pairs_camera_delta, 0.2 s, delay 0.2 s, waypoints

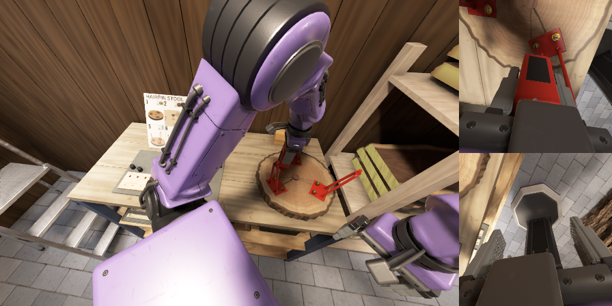R 283 220 324, 0 66 75, 53 64 -56, 94. L 217 11 585, 0 65 76, -20 74 -64, 46. Base. Head 58 49. Camera 666, 0 -66 -75

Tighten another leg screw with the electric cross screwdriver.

R: position x=+0 y=-2 z=+2 rotation rx=-0.1 ry=+0.0 rz=+0.0 | L: position x=+1 y=+5 z=+6 rotation rx=-0.6 ry=-0.2 rz=+0.2 grip=-10 | base forward=+0 left=+0 turn_left=+0.0
